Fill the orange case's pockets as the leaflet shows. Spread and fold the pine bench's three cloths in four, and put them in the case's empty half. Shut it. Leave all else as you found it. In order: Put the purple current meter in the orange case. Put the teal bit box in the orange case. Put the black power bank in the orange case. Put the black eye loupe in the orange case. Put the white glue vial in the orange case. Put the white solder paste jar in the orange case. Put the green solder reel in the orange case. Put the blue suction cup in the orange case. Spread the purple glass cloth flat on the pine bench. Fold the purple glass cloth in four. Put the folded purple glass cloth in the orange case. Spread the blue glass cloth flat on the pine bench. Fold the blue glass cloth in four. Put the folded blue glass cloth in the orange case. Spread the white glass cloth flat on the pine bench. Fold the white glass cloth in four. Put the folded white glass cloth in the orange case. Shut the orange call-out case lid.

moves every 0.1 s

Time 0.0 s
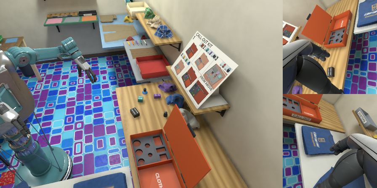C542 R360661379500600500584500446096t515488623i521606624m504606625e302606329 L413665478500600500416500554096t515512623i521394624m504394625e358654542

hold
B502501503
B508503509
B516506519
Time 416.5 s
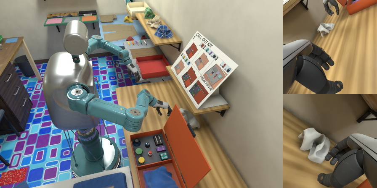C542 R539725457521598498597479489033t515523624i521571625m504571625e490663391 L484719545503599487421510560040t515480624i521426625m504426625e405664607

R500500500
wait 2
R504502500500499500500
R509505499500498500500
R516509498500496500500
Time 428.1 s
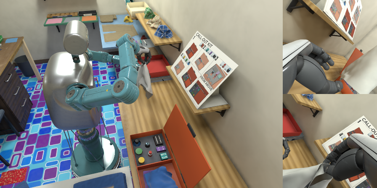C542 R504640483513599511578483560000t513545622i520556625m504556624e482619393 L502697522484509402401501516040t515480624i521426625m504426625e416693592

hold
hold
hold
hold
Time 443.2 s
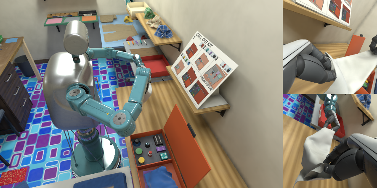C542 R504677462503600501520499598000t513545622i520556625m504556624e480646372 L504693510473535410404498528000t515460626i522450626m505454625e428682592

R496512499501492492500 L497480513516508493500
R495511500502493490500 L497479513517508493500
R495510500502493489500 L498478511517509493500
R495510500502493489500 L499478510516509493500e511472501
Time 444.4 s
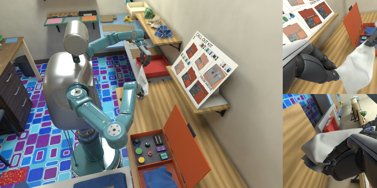C542 R500689464544588516486489598000t513545622i520556625m504556624e473654363 L503667520480592465415501553000t515460626i522450626m506454625e439651592

R494509503502493490500t503500500i500496498m500499500e495503495 L502475497517504489500
R494509503502493490500t502486503i500507500m500507501 L502476496517504489500
R495509503503493490500t502489503i500503500m501503501 L502476495516504490500
R495509504503492490500t502484502i500509500m500508500 L502477494516505490500e507474487
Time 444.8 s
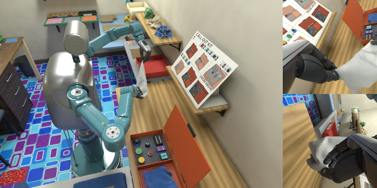C542 R498692466554580524474489596010t515535624i521560625m504560625e470656361 L504657519493599489419501558000t515460626i522450626m506454624e443640587

R495508504502492489500t500495500i500503500m500502500 L503479493516505490500e506473486
R494508504502493489500t500493500i500507500m500507500 L502480492516504489500
R494509504502493490500t500499500i500502500m500502500 L502482492515504488500
R495508505502493490500t500493500i500507500m500507500 L502482491514505487500
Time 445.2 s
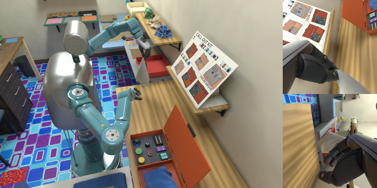C542 R496695468563571533462491592023t515528624i521566625m504566625e469660359 L506649517509599511423500564000t515460626i522450626m506454624e445630582

R495508505502493489500t500498500i500502500m500502500 L502484490514505487500
R494508505502493489500t500493500i500507500m500507500 L502485489514505487500
R494508504502493490500t500498500i500502500m500502500 L502486488514505487500
R495508504502493490500t500495500i500505500m500505500 L503486488514505487500
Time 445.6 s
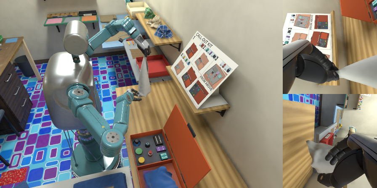C542 R494698470569559541452495588034t515523624i521571625m504571625e467663359 L508642513529591529428501569000t515460626i522450626m506454624e446624577

R496508505502493490500 L503486488514504487500
R496508505502493491500 L502488489513504488500
R496506504502494492500 L502490491511504490500
R497504502502496494500 L502493494508503493500
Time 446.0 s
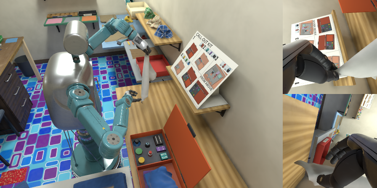C542 R492700472572549549444499583039t515520624i521574625m504574625e466666359 L509637509545579542432500573000t515460626i522450626m506454624e447619572

R499503501501498496500 L501496497505502496500
R500502501 L500498498502501498500
hold
hold
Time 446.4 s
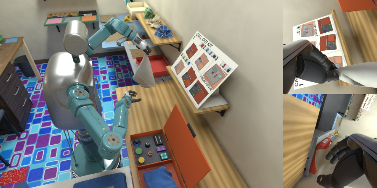C542 R492701473573547550443500582039t515520624i521574625m504574625e466667358 L510636508547577544433500574000t515460626i522450626m506454624e447618571

hold
hold
hold
hold
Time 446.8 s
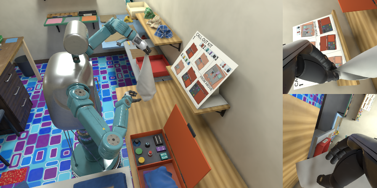C542 R492701473573547550443500582039t515520624i521574625m504574625e466667358 L510636508547577543433500574000t515460626i522450626m506454624e447618571

hold
hold
hold
hold
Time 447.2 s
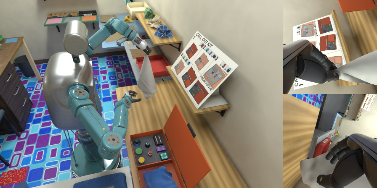C542 R492701473573547550443500582039t515520624i521574625m504574625e466667359 L510636508547577543433500574000t515460626i522450626m506454624e447618571

hold
hold
hold
hold
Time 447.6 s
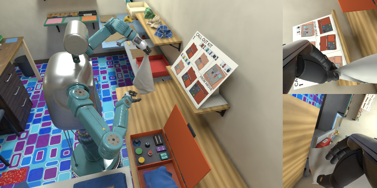C542 R492701473573547550443500582039t515520624i521574625m504574625e466667359 L510636508547577543433500574000t515460626i522450626m506454624e447618571

hold
hold
hold
hold
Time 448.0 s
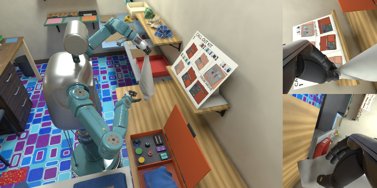C542 R492701473573547550443500582039t515520624i521574625m504574625e466667359 L510636508547577543433500574000t515460626i522450626m506454624e447618571

hold
hold
hold
hold
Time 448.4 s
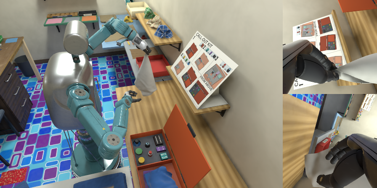C542 R492701473573547550443500582039t515520624i521574625m504574625e466667358 L510636508547577543433500574000t515460626i522450626m506454624e447618571

hold
hold
hold
hold
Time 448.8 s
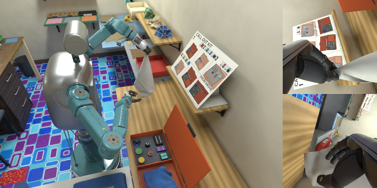C542 R492701473573547550443500582039t515520624i521574625m504574625e466667358 L510636508547577543433500574000t515460626i522450626m506454624e447618571

hold
hold
hold
hold
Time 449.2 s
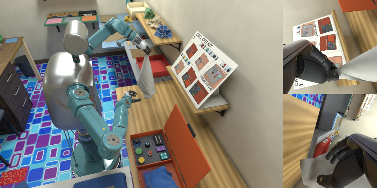C542 R492701473573547550443500582039t515520624i521574625m504574625e466667358 L510636508547577543433500574000t515460626i522450626m506454624e447618571

hold
hold
hold
hold
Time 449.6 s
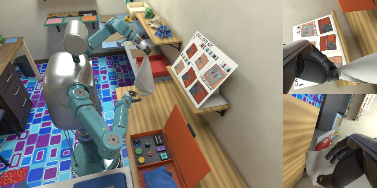C542 R492701473573547550443500582039t515520624i521574625m504574625e466667358 L510636508547577543433500574000t515460626i522450626m506454624e447618571

hold
hold
hold
hold
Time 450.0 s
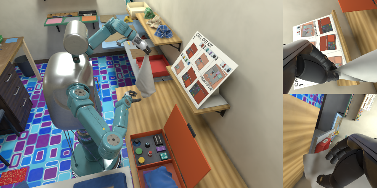C542 R492701473573547550443500582039t515520624i521574625m504574625e466667358 L510636508547577543433500574000t515460626i522450626m506454624e447618571

hold
hold
hold
hold
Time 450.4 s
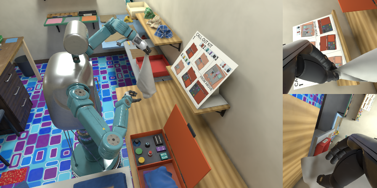C542 R492701473573547550443500582039t515520624i521574625m504574625e466667358 L510636508547577543433500574000t515460626i522450626m506454624e447618571

hold
hold
hold
hold
